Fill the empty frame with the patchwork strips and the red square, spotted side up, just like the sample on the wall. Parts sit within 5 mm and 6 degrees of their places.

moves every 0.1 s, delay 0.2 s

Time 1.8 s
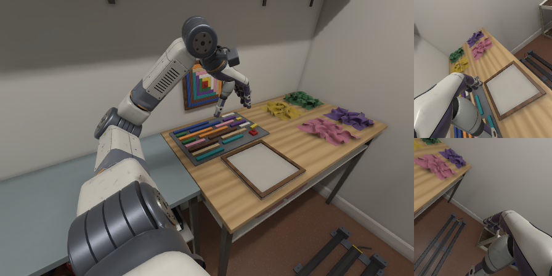C535 R609554309500600500586500551096t515488623i521606624m504606625r487607622l472604602e604534219 L518561377500600500414500449096t515512623i521394624m504394625r487393622l472396602e436568359

hold
Lm500502500
Li498500500m500519499r500511501l500502501
Li496500500m500544485r500542494l502524507
Li495500500m501554462r502563467l506554496
Lm502539457r503549448l507560468
Li498500500m502516471r502521458l505536455
Ll501510466
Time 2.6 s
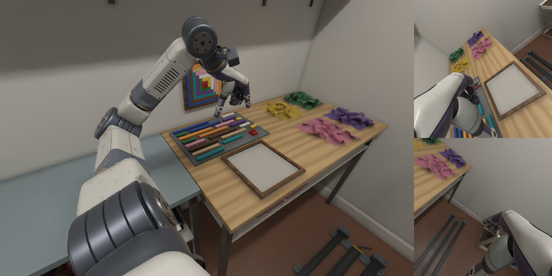C535 R609554309500600500586500551096t515488623i521606624m504606625r487607622l472604602e604534219 L518561377500600500414500449076t515512623i517395624m505448598r489451601l476440605e436568359

Lm500501494l500499485
Lm500500495r500500498
Lr500500498l500499497 B502500501
Lr500500498 B507500505
Lr500500498 B515500511
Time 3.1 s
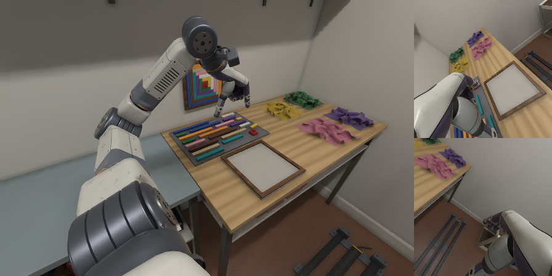C535 R609554309500600500586500551096t515488623i521606624m504606625r487607622l472604602e604534219 L518561377500600500414500449072t515512623i515394624m506456575r490461569l478461561e436568359

Ll501500500 B523500517
Lr500499499 B530500522
Lr500499499 B537499527
B543498532
B550498536
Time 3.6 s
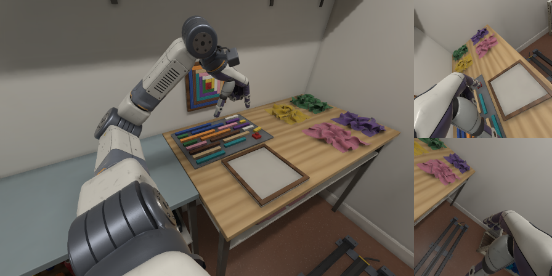C535 R609554309500600500586500551096t515488623i521606624m504606625r487607622l472604602e603534217 L518561377500600500414500449072t515512623i515394624m506456574r490460567l479461560e436568359

B555496540
B560493543
B564491547
B567489548
B569486550
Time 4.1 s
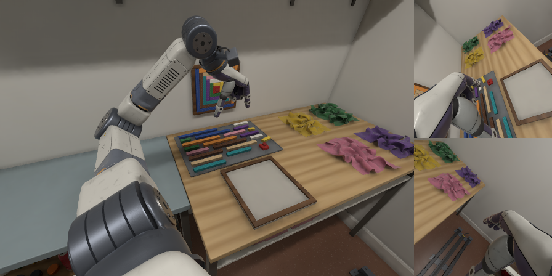C535 R609554309500600500586500551096t515488623i521606624m504606625r487607622l472604602e601534216 L518561377500600500414500449072t515512623i515394624m506456574r490460566l479461560e435568359

B571482551
B571479552
B570477552
B569475552
B565473550
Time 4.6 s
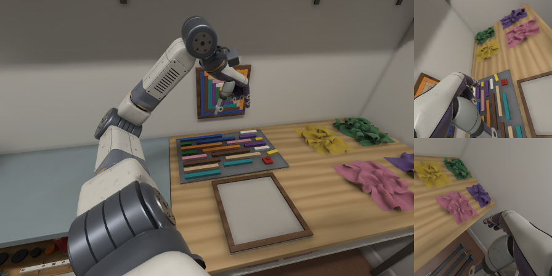C535 R609554309500600500586500551096t515488623i521606624m504606625r487607622l472604602e600534216 L518561377500600500414500449072t515512623i515394624m506456574r490460566l479461560e435568360

B562471548
B556472545
B552472542
B546472539
B540474535
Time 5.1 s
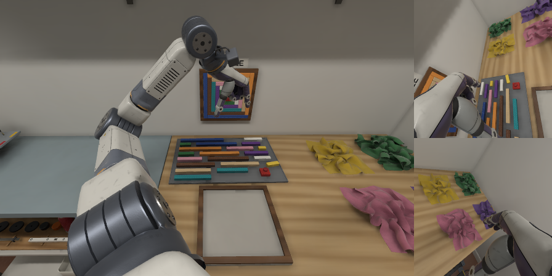C535 R609554309500600500586500551096t515488623i521606624m504606625r487607622l472604602e601534217 L518561377500600500414500449072t515512623i515394624m506456574r490460566l479461560e435568360

B535477531
B528480526
B522484520
B516488514
B510492509
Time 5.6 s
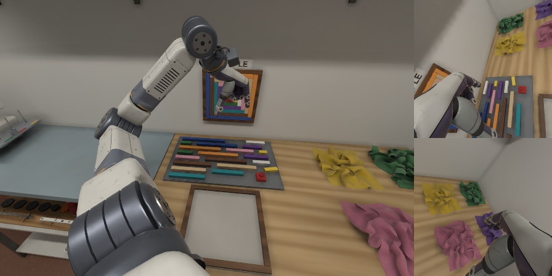C535 R609554309500600500586500551096t515488623i521606624m504606625r487607622l472604602e602534218 L518561377500600500414500449072t515512623i515394624m506456574r490460566l479461560e435568360

hold
hold
hold
hold
hold
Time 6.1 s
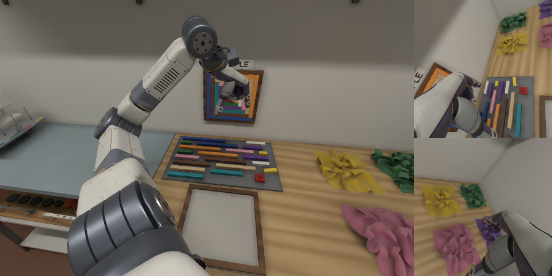C535 R609554309500600500586500551096t515488623i521606624m504606625r487607622l472604602e604534219 L518561377500600500414500449072t515512623i515394624m506456574r490460566l479461560e436568359

hold
hold
hold
hold
R500497500 L500497500
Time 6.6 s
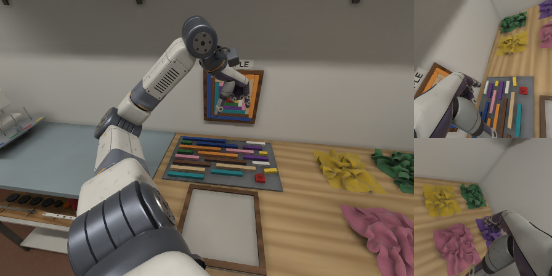C535 R609554309500600500586500551096t515488623i521606624m504606625r487607622l472604602e604534219 L518561377500600500414500449072t515512623i515394624m506456574r490460566l479461560e436568359

R500492500e500492500 L500492500e500492500
R500486500e500485500 L500486500e501487500
R500480500e500480500 L500480500e501481500
R500477500e500478500 L500477500e499476500
R500472500e499474501 L500472500e497469500
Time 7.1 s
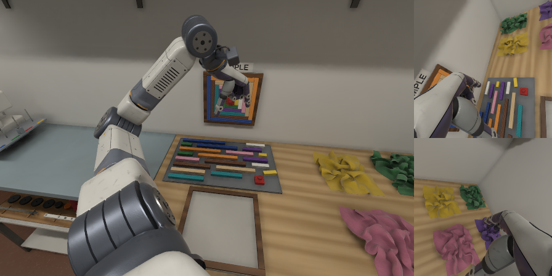C535 R609554309500600500586500551096t515488623i521606624m504606625r487607622l472604602e604535219 L518561377500600500414500449072t515512623i515394624m506456574r490460566l479461560e436569359

R500474500e499476500 L500474500e499473500
R500477500e500478500 L500477499e500477500
R500480500e500479500 L500480500e501480500
R500478500e500478500 L500479500e500478500
R500480500e500480500 L500480500e500480500
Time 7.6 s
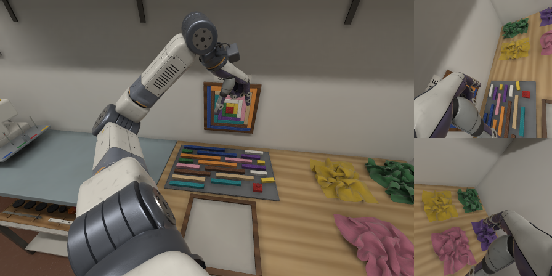C535 R609552309500600500586500551096t515488623i521606624m504606625r487607622l472604602e604534219 L518559377500600500414500449072t515512623i515394624m506456574r490460566l479461560e435567359

R500480500e500480500 L500480500e500481500
R500480500e500479500 L500479500e500479500
R500480500e500479500 L500479500e500480500
R500479500e500480500 L500479500e500479500
R500480500e500481500 L500481500e501481500
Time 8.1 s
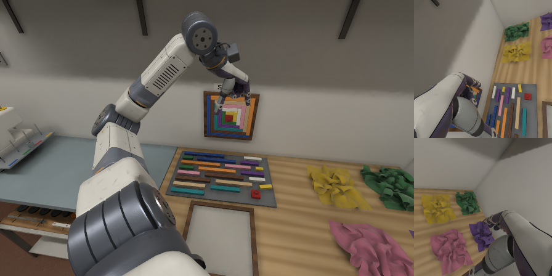C535 R609552309500600500586500551096t515488623i521606624m504606625r487607622l472604602e604534219 L518559377500600500414500449072t515512623i515394624m506456574r490460566l479461560e435567359

R500480500e500480500 L500481500e500481500
R500481500e500480500 L500481500e500481500
R500481500e500481500 L500480500e500481500
R500481500e500481500 L500481500e500481500
R500481500e500481500 L500481500e500481500
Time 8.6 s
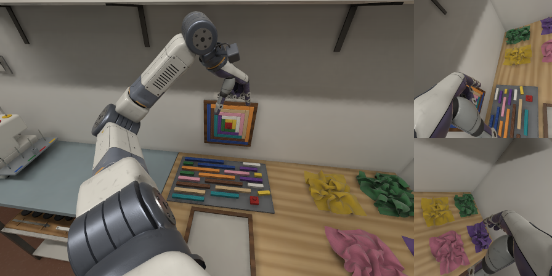C535 R609552309500600500586500551096t515488623i521606624m504606625r487607622l472604602e604534219 L518559377500600500414500449072t515512623i515394624m506456574r490460566l479461560e435567359

R500481500e500481500 L500481500e500481500
R500483500e501482500 L500482500e501483500
R500486500e502483499 L500486500e503489500
R500491500e502490498 L500492500
Re501496498
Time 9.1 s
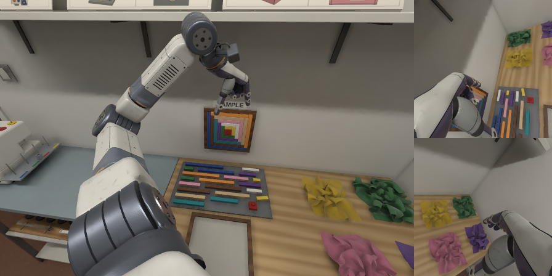C535 R609553309500600500586500551096t515488623i521606624m504606625r487607622l472604602e604534219 L518560377500600500414500449072t515512623i515394624m506456574r490460566l479461560e435567359

hold
hold
hold
hold
L499505503500498500500t500491502i500509502
L498513507500496500500t500488502i500511502
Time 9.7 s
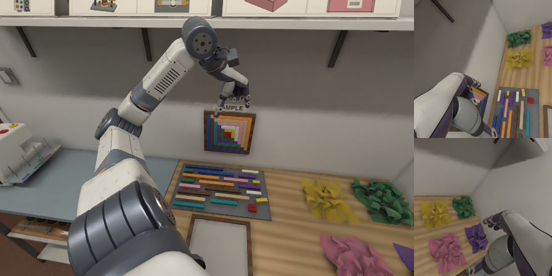C535 R609554309500600500586500551096t515488623i521606624m504606625r487607622l472604602e604534219 L518561377500600500414500449072t515512623i515394624m506456574r490460566l479461560e436569359

L496522511500493500500t500487501i500514501
L494528515501492500500t500490500i500511500
L492535518501492500500t500491499i500510499
L491539520500492500500t500490500i500510500
L491541521500491500500t500489500i500512500
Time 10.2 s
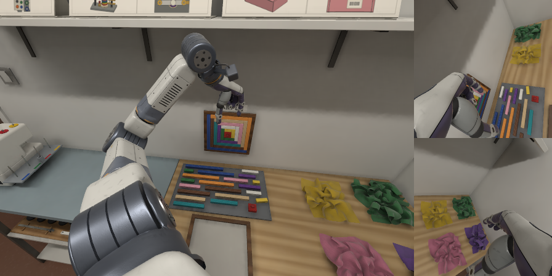C535 R609554309500600500586500551096t515488623i521606624m504606625r487607622l472604602e604534219 L516571382500600501419501441047t515496625i515412626m506456574r490460566l479461560e438579358

L492541522501491500500t500489500i500512500
L492540522501491500500t500491500i500512500
L491540521501491500500t500491500i500505500
L491541521501491500500t500495500i500502500
L491540521501492500500t501492498i501511498m500500499r500500499l500500499
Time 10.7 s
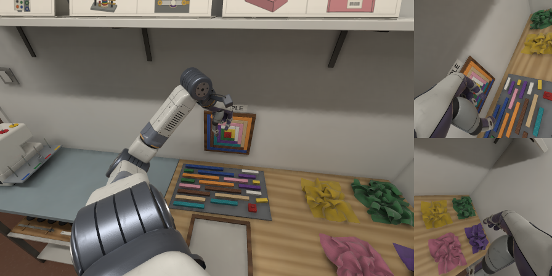C535 R609554309500600500586500551096t515488623i521606624m504606625r487607622l472604602e604534219 L511592393501600501430501429022t515480625i515430626m506456574r490460566l479461560e439597350

L491541521501492500500t500496500i500503500m499500500l500501500
L492540521501491500500t500491498i500508498m500500499r500500499l500500499
L492540521501491500500t499500501i499496501m500500501r500500501l500500501
L492540521501491500500r500500501
L491542521501491500500
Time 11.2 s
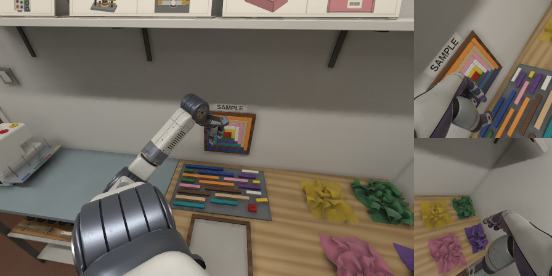C535 R609554309500600500586500551096t515488623i521606624m504606625r487607622l472604602e604534219 L507613404501600502441502419008t516470623i516438624m506457573r490460566l479461559e437608341

L491540521501492500500t500501500
L491541522501491500500
L492541521501491499500
L492540521501491499500
L492540521501492500500
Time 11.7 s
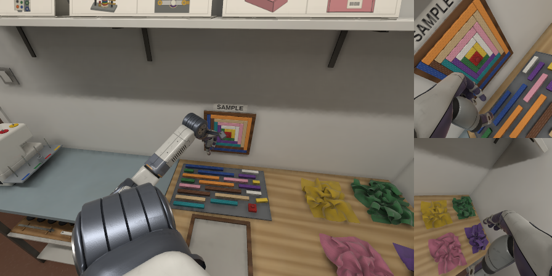C535 R609554309500600500586500551096t515488623i521606624m504606625r487607622l472604602e604534219 L502635416501600502455502411013t515473624i515433626m506456575r490460567l479461560e438615336

L492540521501492500500
L492541521501491500500
L492540521501491500500
L492539521501491500500
L492534520501491499500
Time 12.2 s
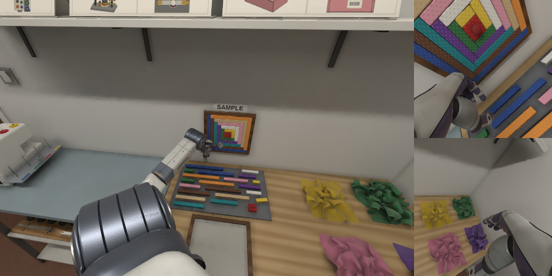C535 R609554309500600500586500551096t515488623i521606624m504606625r487607622l472604602e604534219 L498656427501600503469503405013t515473624i515433626m506456575r490460567l479461560e444619334

L494527517501492499500
L496522512501493500500
L497518508501494500500
L498511504
hold
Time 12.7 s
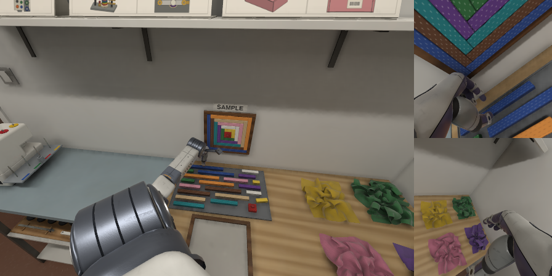C535 R609554309500600500586500551096t515488623i521606624m504606625r487607622l472604602e604534219 L495672435501600504483504402013t515473624i515433626m506456575r490460567l479461560e452621335

hold
hold
L500501500
L500503499500499500500
L500505498
L500506498500499500500
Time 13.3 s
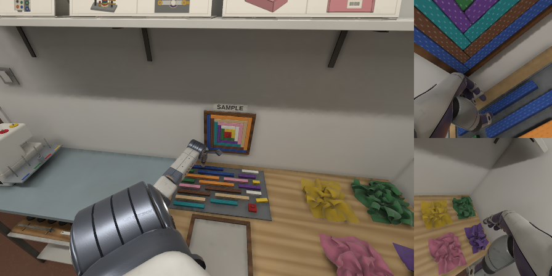C535 R609554309500600500586500551096t515488623i521606624m504606625r487607622l472604602e604534219 L495674436501600505484505401013t515473624i515433626m506456575r490460567l479461560e454622335

L500506499
L501506500
L501506501
L500506501
L500505501
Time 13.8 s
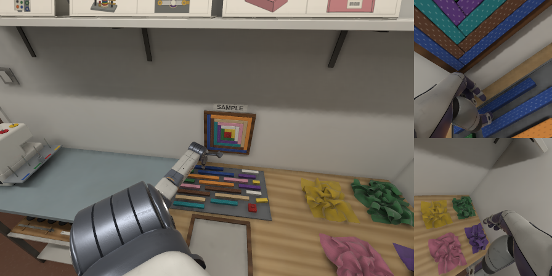C535 R609554309500600500586500551096t515488623i521606624m504606625r487607622l472604602e604534219 L495677435501600505486505401013t515473624i515433626m506456575r490460567l479461560e455623335

L500505501
hold
hold
hold
Lt500494500i500506500
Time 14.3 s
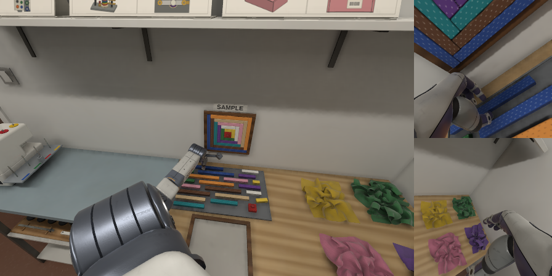C535 R609554309500600500586500551096t515488623i521606624m504606625r487607622l472604602e604534219 L495679436501600505486505401013t515473624i515433626m506456575r490460567l479461560e456623335

hold
Lt500497500i500503500
Lt501495499i501506498m500500499r500500499l500500499
L500496500t501492498i502510497m500500497r500500497l501500497
L500489500
L500483497500502500500t501490497i501509497m500500497r500500497l501499497
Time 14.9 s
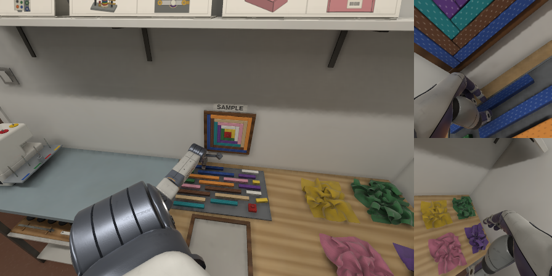C535 R609554309500600500586500551096t515488623i521606624m504606625r487607622l472604602e604534219 L495679436501600504486505401006t515468625i516439625m506456574r490460566l478461559e456623335

L499480490500506500500i501508498m500500497r500500497l501500497
L498483479500512501500t501491498i501507498m500500497r500500497l500500498
L498489470500517500500m500500497r500500497l500500498e464498485
L498494461500519500500t501493498m500500497r500500497l500500498e460497480
R500500500 L497496455500520500500t500494498i500506498m500500497l500499498
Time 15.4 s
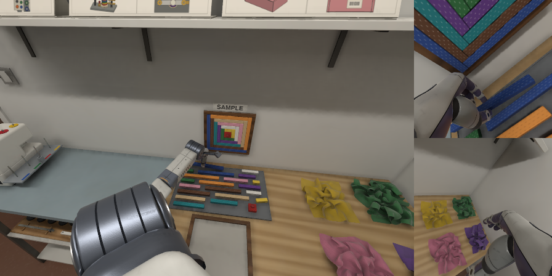C535 R609554309500600500586500551096t515488623i521606624m504606625r487607622l472604602e604534219 L494671430500600505474505403005t515468624i516439626m506456569r490460561l479461555e449622333

L497497452500520500500t500495498i500505498m500500497r500499498
L497499451499520500500t500496499i500504499m500500499r500498500
L497500451499520500500t501493498i501506498
L497500450500520500500t501489497i501510497r499498499l500499500
L497500450500520500500i502511497m500499498l500499499
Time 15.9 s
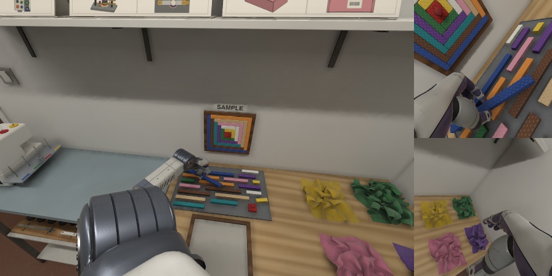C535 R609554309500600500586500551096t515488623i521606624m504606625r487607622l472604602e604534219 L493669407501600505443505418006t515468624i515439625m506456565r490459559l479460553e429620321

L497500451499520499500t501488497r500499498
L497501452499520500500
L497501451500520500500t501490497i501510497m500500499l500500499
L497501451500520500500t501492497i501508497r500499499
L496501451499519500500t501494498i501507498
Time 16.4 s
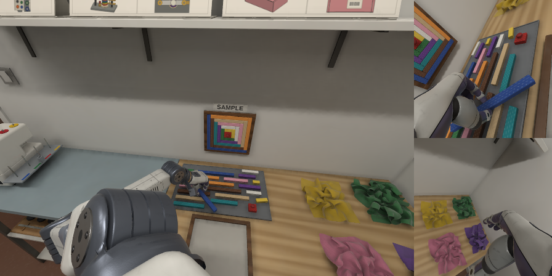C535 R609554309500600500586500551096t515488623i521606624m504606625r487607622l472604602e604534219 L491669381503600505418505444005t515467624i516439626m506455564r490457557l478459552e413613310

L497501450499520500500i501505498m500500501r499500500l501500501
L497501451500520500500t501491498i501508498
L497502451500520500500t501489497i501510497e488490481
L497503451499519500500t501488496i501512496m500500499l500500499e494500473
L497503454499520500500t501489497r500500499e498505471
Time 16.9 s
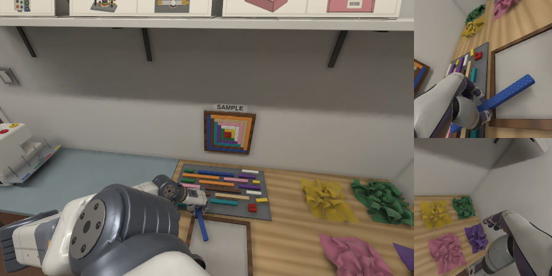C535 R609554309500600500586500551096t515488623i521606624m504606625r487607622l472604602e604534219 L489669356503600504403504476005t515467624i516439625m507455564r489457557l478459552e402602302

L498504459500520500500t501490497i502511497e499503479
L498508466500518500500i502510497e502506483
L499512476499515500500t501490497e503507490
L499510486499510500500t501491498e503505497
Li501509497e501501501
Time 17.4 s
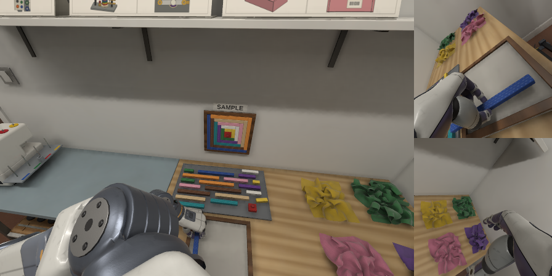C535 R609554309500600500586500551096t515488623i521606624m504606625r487607622l472604602e604534219 L488672334505600503400504509005t515467624i516439625m507455563r490457556l478459551e400603290

L500502499t501492498
Li501508498
L500500500t501492498i501507498
L500500500t501493498
L501501500t501494498i501506498m500500501r500500501l500500501
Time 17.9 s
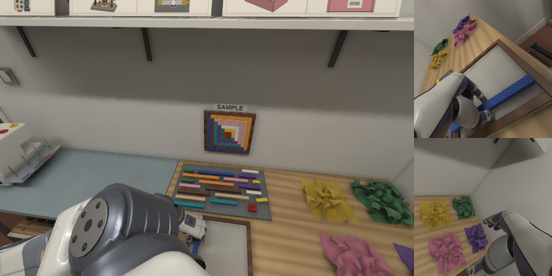C535 R609554309500600500586500551096t515488623i521606624m504606625r487607622l472604602e604534219 L488674332505600502401504515006t515468624i516439626m507455563r490457556l478459551e401604289

L502503500
L501504500m500500502l501500501
L500505500t501491498i501508498m500500501
L500504499t501489497i501511497
L500503498t501488496i501512496m500500499r500500499
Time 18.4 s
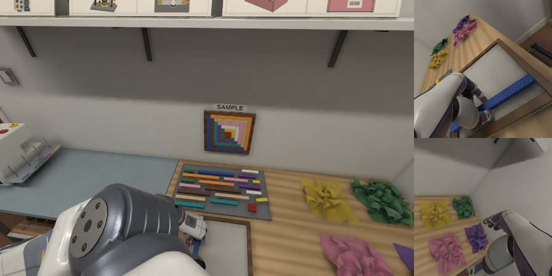C535 R609554309500600500586500551096t515488623i521606624m504606625r487607622l472604602e604534219 L488675332505600502401504515006t515468624i516439625m507455564r490457557l478459552e402605289

L499503499499500500500t501489497l500500499
L499505500498500500500t501490497i502510497m500500499
L500505500497500500500t501491497m500500499
Lt501491498i501509498
hold
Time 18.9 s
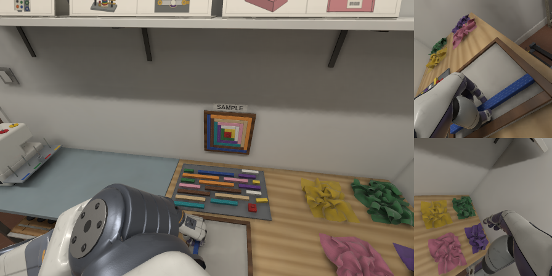C535 R609554309500600500586500551096t515488623i521606624m504606625r487607622l472604602e604534219 L488678332505600500401505515005t516467624i516440625m507455564r490457556l478459551e402605289

Lt501492498i501508497
Lt501493498i501506498
Lt501496499i501504499
Lt500499500i500501500
Lt500502500i500499500
Lt500504500i499497500
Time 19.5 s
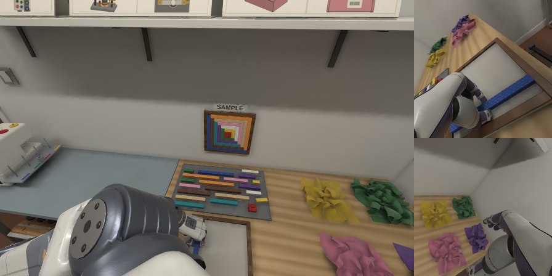C535 R609554309500600500586500551096t515488623i521606624m504606625r487607622l472604602e604534219 L488678331505600499401505515006t515468624i516439626m507455563r490457556l478459551e402606290

Lt500506500i499494500m500500502r500501501l500501501
Lt500504500r500501504l501502503
Lt500501500i500497500m500501507l501502505
Lm500501504r500501507
L501500500501500503500i500501500m500502505
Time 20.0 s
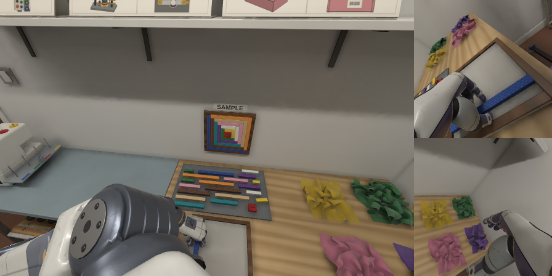C535 R609554309500600500586500551096t515488623i521606624m504606625r487607622l472604602e604534219 L488678331505600499401505515015t515474624i515433626m507455565r490458559l478460553e402606290

L502499500502500510500m500501504r500501504l500500502
L503499500502501516500
L503498500503501518500r500500501l500500502
L499498501503500516500m499499502r500500501
L492499502l501500502
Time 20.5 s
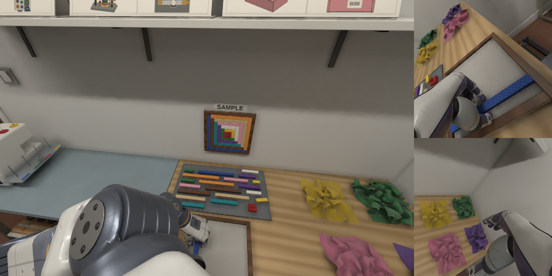C535 R609554309500600500586500551096t515488623i521606624m504606625r487607622l472604602e604534219 L488678331489599501402489516013t515473624i515433626m507458572r490460565l478461557e403606294

L487500502
L485500501
L488500501
Li500501499
hold
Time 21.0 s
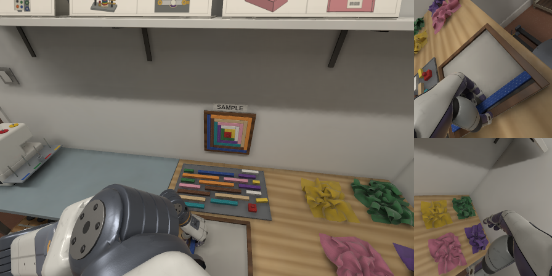C535 R609554309500600500586500551096t515488623i521606624m504606625r487607622l472604602e604534219 L483677332479598504404478515013t515473624i515433626m506457574r490460566l479461559e403605297

Lm500500501
hold
hold
L503500500
L507500499
L507497499i500501500
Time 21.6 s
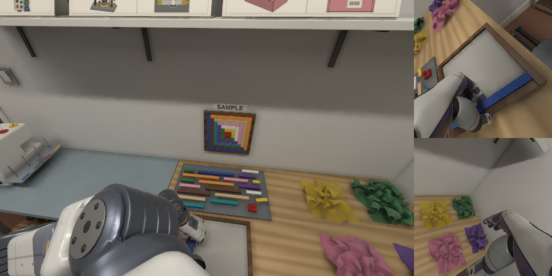C535 R609554309500600500586500551096t515488623i521606624m504606625r487607622l472604602e604534219 L482677332479598504404478515013t515473624i515433625m506457574r490460566l479461559e402604297

L504492499
L501486500
L500483501
L501485506500496500500
L503490513501490499500
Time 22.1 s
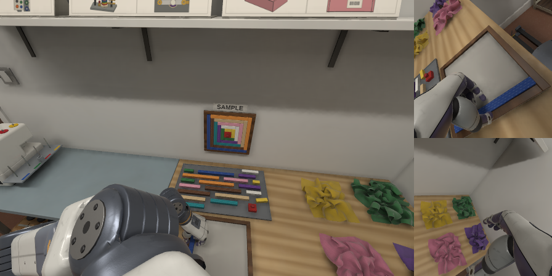C535 R609554309500600500586500551096t515488623i521606624m504606625r487607622l472604602e604534219 L484674332479598504404478515013t515473624i515433625m506457574r490460566l479461559e403604298

L506494523502485498500
L508497531502482497500
L510498538502481497500
L511499542502481497500e519521507
L512499544503481497500
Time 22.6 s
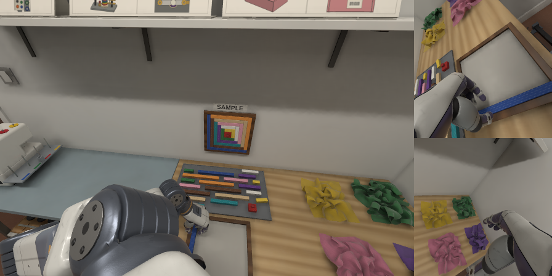C535 R609554309500600500586500551096t515488623i521606624m504606625r487607622l472604602e604534219 L487669341481598502402481496013t515473624i515434625m506457574r490460566l479461559e405607298

L512499544503481497500
L512499543503480498500
L512499543502480497500
L512500543502481497500
L511500544503481497500
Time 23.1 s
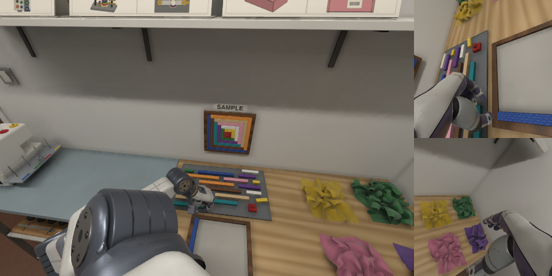C535 R609554309500600500586500551096t515488623i521606624m504606625r487607622l472604602e604534219 L493669363485599499409486462013t515473624i515434625m506457574r490460566l479461559e415617303

L511500543503481498500
L512500543503480497500
L512500544503480497500
L512500543503481497500
L511501543503481498500
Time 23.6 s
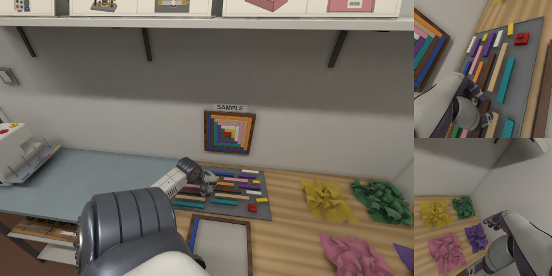C535 R609554309500600500586500551096t515488623i521606624m504606625r487607622l472604602e604534219 L499669385491600498427492432013t515473624i515434625m506457574r490460566l479461559e429625311

L512501543503480498500
L512502542503480497500
L512503542503481497500
L510505539503481498500
L509506534503481498500
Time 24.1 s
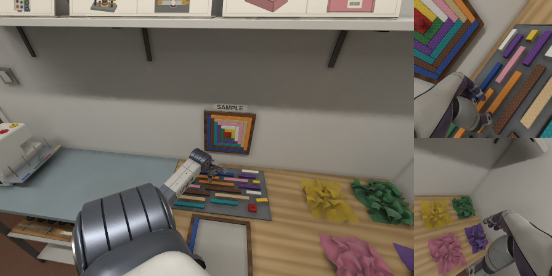C535 R609554309500600500586500551096t515488623i521606624m504606625r487607622l472604602e604534219 L506669408497600500455499411013t515473624i515434625m506457574r490460566l479461559e447630320

L507510525503484498500
L505513516502487498500
L502510507
L500504502501497500500
hold
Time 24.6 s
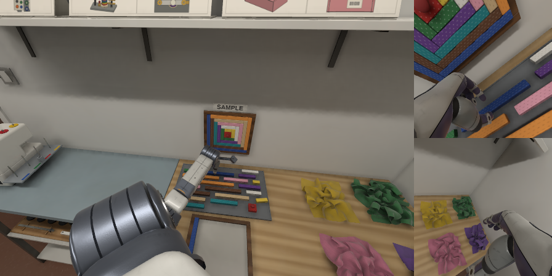C535 R609554309500600500586500551096t515488623i521606624m504606625r487607622l472604602e604534219 L510674423501600503483503401013t515473624i515434625m506457574r490460566l479461559e463630326

hold
L500501500
L501503500
L501505499501500500500
L501506500
